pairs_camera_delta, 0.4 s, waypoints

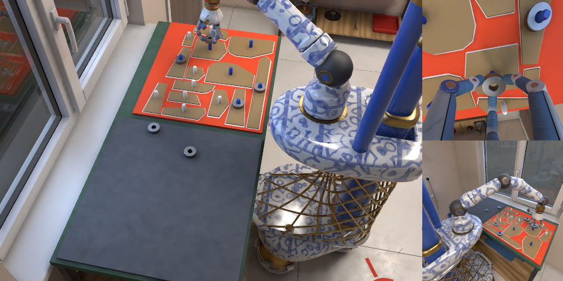R -3 -428 1819, -4 63 77, -63 -62 47, 37, tips 0 -25 146, 24 14 146, -23 13 146. Base. Camera 1233, 0 -62 -78

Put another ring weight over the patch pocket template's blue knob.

position x=+1 y=+10 z=+13 rotation rx=+0.5 ry=+0.0 rz=+0.0 grip=-15 thumb thumb_x=+0 thumb_y=+15 thumb_z=-6 index index_x=-21 index_y=-10 index_z=-9 middle middle_x=+22 middle_y=-12 middle_z=-11
